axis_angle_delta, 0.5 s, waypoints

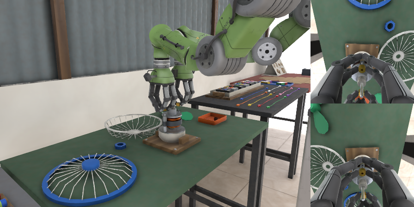R 411 -56 922, 0 0 -100, -100 1 0, 0, tips 18 -6 146, 18 7 146, -18 15 146, -18 -16 146. L 412 68 919, 0 0 -100, 100 0 0, 0, tips 19 6 146, 18 -7 146, -18 -16 146, -18 15 147. Base. Camera -145 733 1143, 65 -73 -23, -75 -66 -1

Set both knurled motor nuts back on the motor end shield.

right position: -0.1 0.0 -0.2; rotation: 0.75 0.33 0.57 0.1; gripper: 0.0; thumb: 0.0 0.2 -0.1; index: 0.0 -0.3 -0.1; middle: 0.0 -0.4 -0.2; ring: 0.0 0.4 -0.2
left position: 0.0 0.1 -0.2; rotation: -0.96 -0.02 0.27 0.1; thumb: 0.0 -0.2 -0.1; index: 0.0 0.4 -0.2; middle: 0.0 0.5 -0.1; ring: 0.0 -0.4 -0.2
base: 0.0 0.0 0.0
